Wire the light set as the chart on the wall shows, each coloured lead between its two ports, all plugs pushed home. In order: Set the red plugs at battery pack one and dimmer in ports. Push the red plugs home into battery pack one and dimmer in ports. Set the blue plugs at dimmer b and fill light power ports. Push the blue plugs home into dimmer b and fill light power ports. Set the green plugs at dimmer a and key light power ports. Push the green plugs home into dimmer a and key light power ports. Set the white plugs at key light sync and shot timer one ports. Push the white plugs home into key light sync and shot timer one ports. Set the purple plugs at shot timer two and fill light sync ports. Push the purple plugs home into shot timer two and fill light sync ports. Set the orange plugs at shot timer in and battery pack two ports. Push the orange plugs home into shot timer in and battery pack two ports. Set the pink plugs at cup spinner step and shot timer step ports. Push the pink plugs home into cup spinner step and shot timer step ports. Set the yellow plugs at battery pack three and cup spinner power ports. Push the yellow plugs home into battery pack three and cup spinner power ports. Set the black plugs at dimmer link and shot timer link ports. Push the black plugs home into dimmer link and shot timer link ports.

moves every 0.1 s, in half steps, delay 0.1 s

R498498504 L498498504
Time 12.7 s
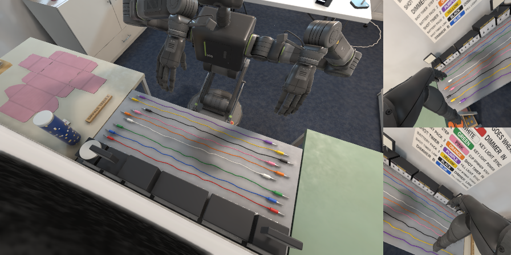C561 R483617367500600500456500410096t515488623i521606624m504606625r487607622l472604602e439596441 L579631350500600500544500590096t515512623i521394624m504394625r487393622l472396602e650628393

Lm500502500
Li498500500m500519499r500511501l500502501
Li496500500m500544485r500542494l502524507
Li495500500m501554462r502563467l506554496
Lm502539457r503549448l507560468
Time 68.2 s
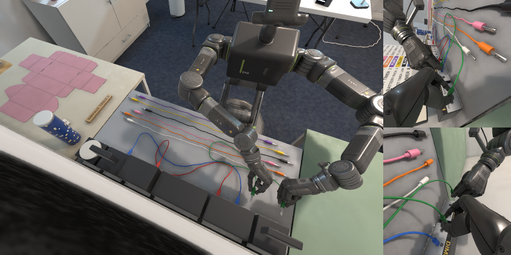C561 R556682279473574439591500459002t516535624i516559625m507545564r490543557l478542552e494635374 L581683267472574439591501459002t516466625i516442626m507456565r490458558l478459552e668639340

L498496504
hold
hold
hold
R495510497503500499500 L496508495501502498500
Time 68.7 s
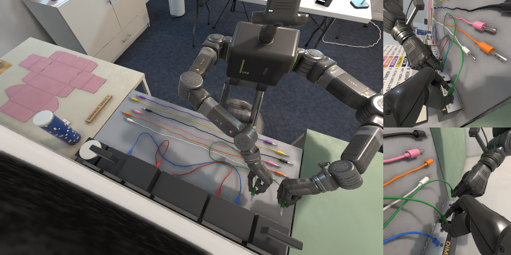C561 R556682279473574439591500459002t515535624i516559625m507545565r490542557l478542552e494635374 L581682267472574439591501459002t516466625i516442626m507456565r490458558l478459552e668639340

R489522490505500498500 L493520487
R489526490505498498500 L491524487503502499500e474510489
R492520494504498497500 L492520489503502499500
R495510497 L495510493
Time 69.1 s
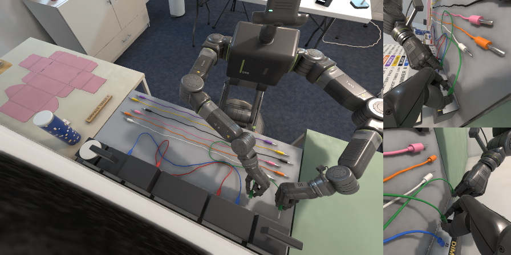C561 R554687276474577442591500459002t515535624i516559625m507545565r490542557l478542552e495638373 L580687264471576441590501457002t516466625i516442626m507456565r490458558l478459552e664641338

R496506498501500498500 L497508496
R496502495 L497502496500500500500
R496500494 L495498493
R495498493 L493496492
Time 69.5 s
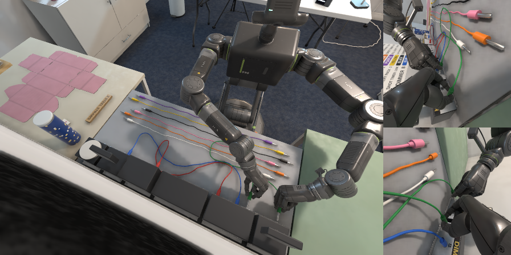C561 R553689275475578442591500459002t515535624i516559625m507545565r490542557l478542552e496640373 L579689262471576441590501457002t516466625i516442626m507456565r490458558l478459552e662642337

R493496492 L493496492
R493496492 L494496490
R493496492 L494496490
R493498492 L493498492
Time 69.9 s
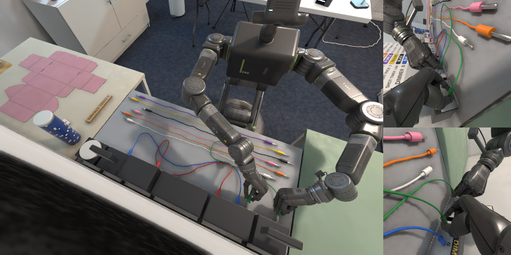C561 R552688272475578442591500459002t515535624i516559625m507545565r490542557l478542552e498641372 L578689260471576441590501457002t516466625i516442626m507456565r490458558l478459552e659643336

R493498492 L493498492t499493497
R497498496 L496496495
hold
hold
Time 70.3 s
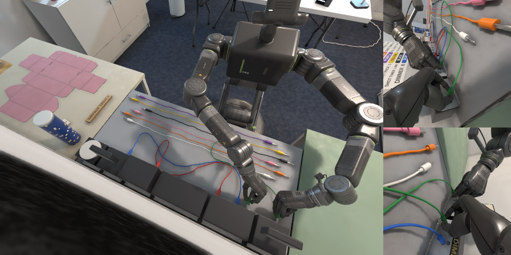C561 R551689271475578442591500459002t515535624i516559625m507545565r490542557l478542552e499642372 L577689258471576441590501457002t515466624i516441626m507456565r490458558l478459552e657643336

hold
hold
hold
R495498504
hold
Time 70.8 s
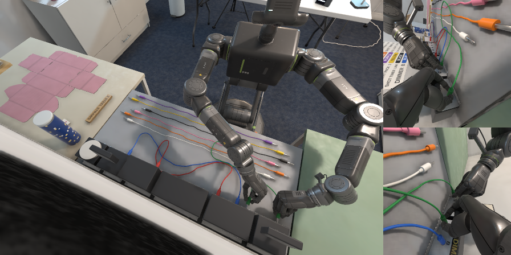C561 R551689271474577442591500459002t515535624i516559625m507545565r490542557l478542552e498642372 L577689258471576441590501457002t515466624i516441626m507456565r490458558l478459552e657643336

Lt501494499
hold
hold
R497496501 L498498499
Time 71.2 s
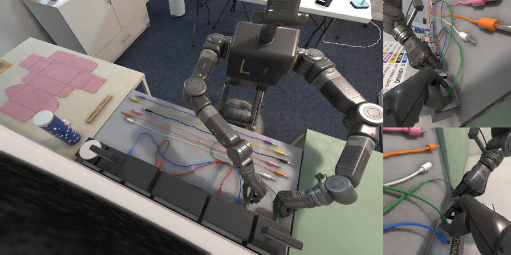C561 R551689271475577442591500459001t515535624i516559625m507545565r490542557l478542552e498642372 L577689258471576441590501457002t515466624i516442626m507456565r490458558l478459552e657643336

R495496497t502510498i502490497 L496498495t501490497i502510497
R494498495t502511497i502489496m499500499r499501499 L494496495t501488496i502511496m500499499r500500499
R495498493l500500499 L495496493l500499499
R493498492500500500500t501512496i502487496 L494496490t500486495i502514495m500499499r500499499
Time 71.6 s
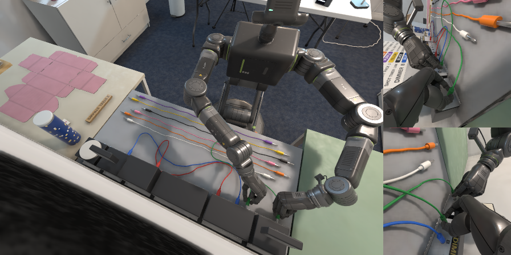C561 R550689270475578442591500459001t516536624i516559625m506545564r490543557l478542552e499643372 L576689257471576442590501457002t516465624i516442625m507455564r490458557l478459552e655644335

R491498491t501515495i502485495m500500499 L492498489t500484494i502516494m500500499
Rt501517494i503483494r500500499 Lt500482493i503519493
R495500497t501519492i503481492 Lt501479492i504521491
Rt501522491i503478491 Lt501477491i504523490r499500499
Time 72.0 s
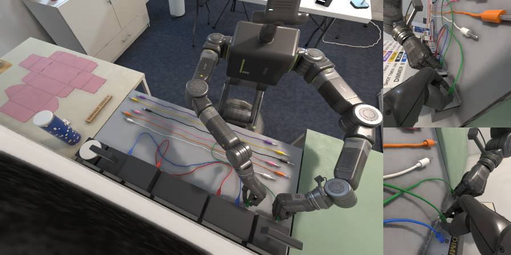C561 R550688268475578442591500460000t516537624i517559625m506545563r490543556l478542551e500643371 L576689255471576441590501457001t517464624i522442626m507455563r490457557l478458551e653644335

Rt502523490i504476489 L497498501t501476490i499525488
hold
Ri500475488 Lt503476490i504524489
hold
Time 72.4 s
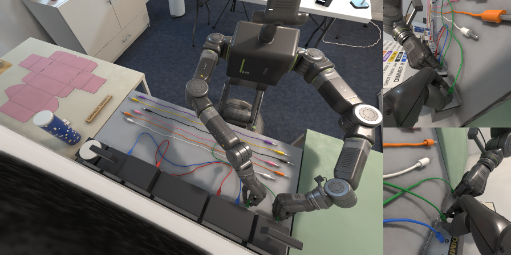C561 R550689268475578442591500460000t515537623i516559625m506544563r490543556l478542551e500643371 L576689256471576442590501457001t515464624i516442625m507455563r489457556l478458551e653644335

Rt503520492i504478491 Lt503478491i504522490
Rt501509497i501490496 Lt501490497i500510497
R498500504t499500500i499500500 Lt499500500i499500500
Rt499499500i499501500 L500494500t500501500i500499500
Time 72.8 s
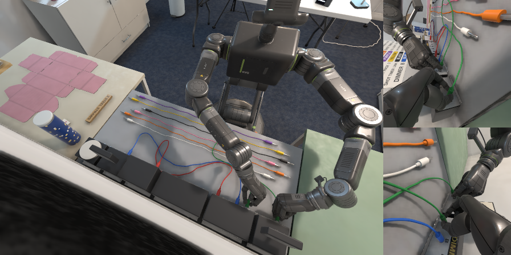C561 R549688268475578442591500459001t516537624i517560626m506545563r490543556l478542551e500643371 L576689256471576442590501457002t515465624i516441626m507455563r489457556l478458551e653644334

R498498504t500498500i499501500 Lt500501500i500499500
R499498506t500498500i499501500 L501494503t500502500i500498500
R500498509t500497500i499502499 L501496507t500503500i500497500
R504498513497500501500i499502499 L505498516497498501500i500497499
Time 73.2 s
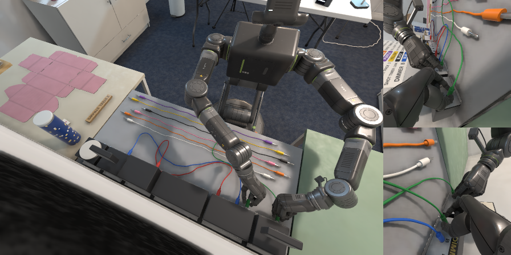C561 R549689269475578442591500459004t515534624i516563626m506545563r490543556l478542551e499643372 L576689256471576441590501457006t515468624i516438626m507455563r489457556l478458551e654644335

R508500520495502502500e492486503 L511500523m500500502r500501502l500501501
R509502522494502504500t500499500m500500502r500499502l500500501 L513502527497498501500t500501500i499499500m500500504r500500504l500500503
R510500525494502504500t500498500m500500504r500500504l501498503 L511502528m500501504r500501503l500501503
R506502519m500499504r500499503l501497504 L507502522498500499500m500503505r500502506l501502506
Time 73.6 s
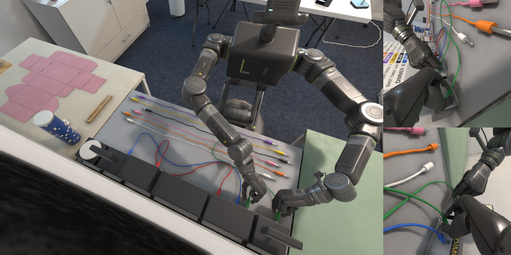C561 R551689273472575439591500458007t515532624i515564625m506544565r490542558l478541552e497640373 L578689260472575440591500458009t515469624i515436626m507456567r489458559l478459554e661644337

Rm500499507r500498506l500499503 Lm500502505
Rm500500505r500499505l500500502 Lr500501505
Rm500501504l501500502 Lm500500502l501500502
Rt500499501m500500502r500500502l501500502 L498498504m500500502
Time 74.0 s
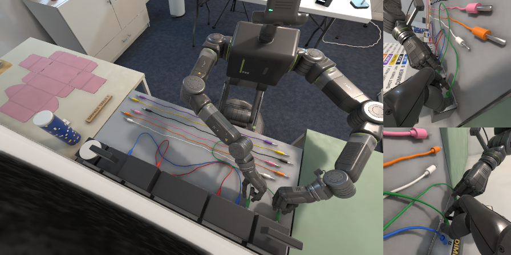C561 R552690273472574439591500458008t515531624i515564625m506544571r490541564l478539557e496640373 L579690261472574439591500458008t515469624i515436626m507458571r490460565l479461559e662644338

Rm500500502r500500502
Rm500500502l500500502 Lm499499502
Rm500500502r500500501 L498498504
Rl500500502
R500498504 Lm500499501
L498496504
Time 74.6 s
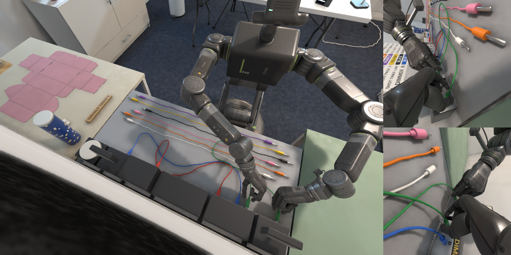C561 R552690273472574439591500458009t515530625i515564625m507543574r490541566l478539559e496640373 L579690262472574439591500458008t515469624i515436626m506457574r490460566l479461559e662644338

hold
Rt500505500i500498501 Lt500497501i501505500
R497496501t500506500i500496501 Li501506500
Rt500506500i500495500 L497496501t500496500i501506500
R500498500t500506500i501493500 L498496499t500494500i501506500e494496499
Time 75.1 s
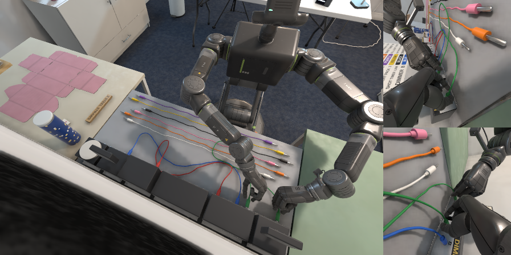C561 R551689273472574439591500458003t515534625i515562626m507543574r490541566l478539560e496640373 L579690262472574439591500458004t515467625i516441626m506456574r490460566l479461559e662644337

Rt500506500i501493500 Lt499494500i500506500
R497498501t500506500i501493500 L498498499t499495500i500506500
R496498500t500504498i501495498 L496498498t500498499i500503499
R494498495t501509496i502491496m500500498r500500498l501500498 L496498495t501491497i502510497m500500499l500500499
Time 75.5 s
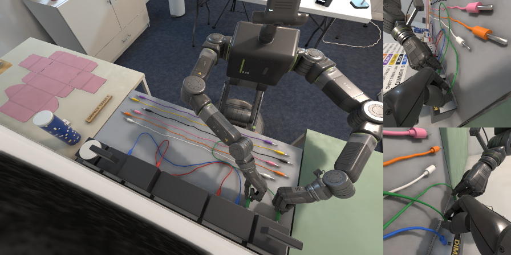C561 R552689273472574439591500458000t515538626i516557627m507543574r490541566l478539560e497640373 L578690261472574439591500458000t515463625i516445626m506456574r490460566l479461559e661643337

R492498489t501511495i502490495m500500497r500500497 L494498490t501484495i503515495m500500497r500500497l500500497
R489498486t500516496i502485495m500500497r500500497l501500497 L493498483t501480494i503517494
R487498482t500517495i502484495m500500497r500500497 L490498479m500500497r500500497l501499497
R484500478t500518495i502483494m500500497r500500497l500500498 L489498477m500500497r500500497l501499498
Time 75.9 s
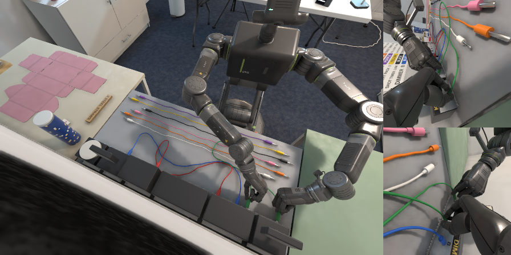C561 R552689272472575439591500459000t517538625i517555626m507543571r490541563l479539557e498641372 L578690260472575440591500458000t518463625i521449626m506456572r490460563l478461557e658644336

R484502478t500519493i503482493m500500497r500500497l500500498 L489498474m500500497l501499498
R484500478m500500497r500500497l500501498 L485498472m500500497r500499497l500500498
R482500478 L486498470
R482502478m500500497r500501497l500501498 L487500473m500500497r500499497l500500498
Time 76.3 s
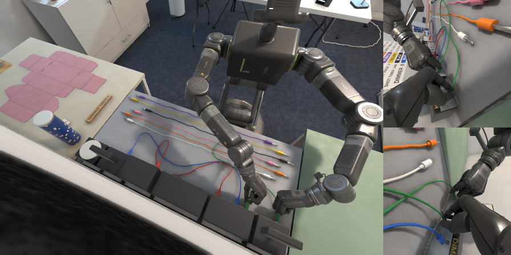C561 R550689269473575440591500459000t520538625i521554627m507543567r490540560l479540554e500642371 L576690257472575440591500458000t523461625i524449626m506456568r490459560l479460554e654645335

R480504477 L489498478
R480504477 Lm500500497r500499498l500499498
R482504478t495520493m500501498r500501499l500501498 L491498482
R485504486 L495498488
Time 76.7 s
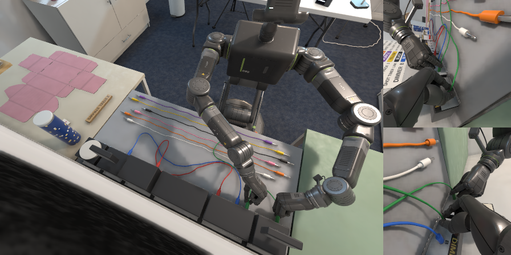C561 R550689269473575440591500459000t522538626i522554626m507543565r490541557l478541552e501643371 L576690256472575440591500458000t523460625i524449626m506456564r490458557l478459552e652645335

R488504492 L497498496m500499499r500499499l500499499
R490504497m500501499r500501499e494492504 L500498500
R491504500e495492502 L501498503
R492504498
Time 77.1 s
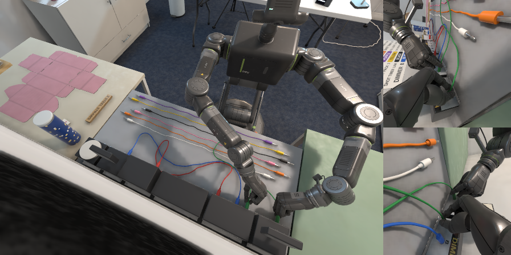C561 R550689269472575440591500458000t521539625i522554627m507545563r490542556l478542551e500641372 L576690257472575440591500458000t522460625i523449626m506455563r490457556l478458551e655645335

hold
L497496501
hold
hold
R495500504t497517494 L501494507t496484494i496514494
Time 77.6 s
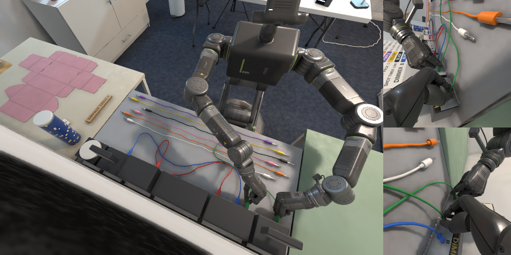C561 R550689269472575440591500458000t520539625i522554627m507545562r490543556l478542551e499641372 L576690257472575439591500458000t521460625i523449626m506455563r490457556l478458551e656645335

R500496513t497509496i497490495m500499504r500499502l501499502 L505492516t495492496i495508496m500500503r500501502l500501501e514488503
R504478522t497496499i495502498m500498507r500499503l501498505 L507482522t495504499i495496499m500502507r500501503l501502505
R505458534498502499500t498489499i495510499m500499506r500499506l501497506 L509464527500498500500t497511499i498486500m500500508r500501506l501503507
R489442553498508499500t499487500i497509499m500499507r500499505l500499506 L511444539499494502500t498511500i498486500m500500506r500501505l501502507
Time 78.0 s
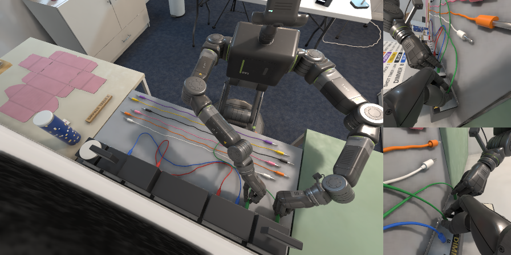C561 R551688271472575440591500458000t516538624i517557626m507544568r490542559l479540554e496637373 L577689259472575440591500458000t516463624i517445625m506457568r490458559l478460554e660641337

R464448567500516500500t499491500i498508500m500500506 L509444545498488499500m500500502
R438464565502522501500t500497500i499503500m500499503r500500502l500500502 L501460538499480497500t500503500i499497500m500500502r500500502
R423478559502526501500m500500501r500500502e442472540 L492472529501474498500m500500502r500500502
R417484557500530500500e442478544 L489480526502470501500i500501500r500500502
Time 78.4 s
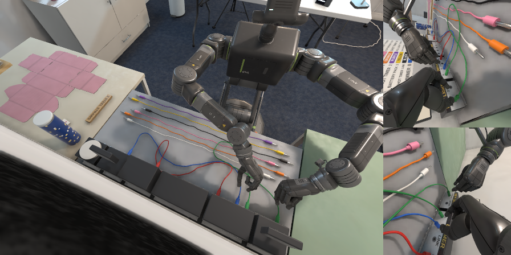C561 R541678285464574443585500447011t515528624i515565625m507543574r490541564l479539559e482629381 L579679267480574436595499469012t515472624i515434626m506456573r490459563l479461559e667631341

R418484559500530500500r500500502e446482544 L488480528500470500500r500500502
R420486560500528500500 L490484529500472500500
R417490561500528500500r500499501 L490488529500470500500r500501501e478436511
R416496559502528501500 L491496527502470501500e477456506
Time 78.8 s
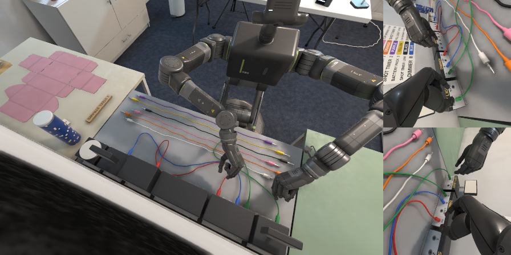C561 R523675297453574452571499430011t515528624i515566625m507543574r490541566l479539559e470626392 L577675272494574433600499491012t515472624i515435626m506456574r490459566l479461559e665617344

R416500559502530501500 L489498526502472501500e486480502
R418502559502530501500 L489502526500470500500e488508492
R416498559500528500500 L487496525499470502500e488520487
R416498559500528500500 L490498524499470502500e484516487
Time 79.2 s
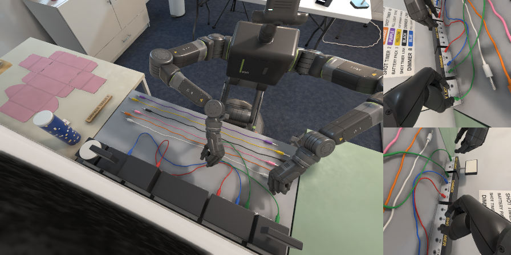C561 R504675310444574463554500416011t515528624i515566625m507543574r490540566l479539559e460627403 L575676277509574434599499512012t515472624i515435626m506456574r490460566l479461559e663616343

R416498559500530500500 L491498522500470500500e479506489
R418498559502530501500 L490498524500470500500
R418502559502528501500 L490498524500470500500
R419500558500528500500 L490496524500470500500
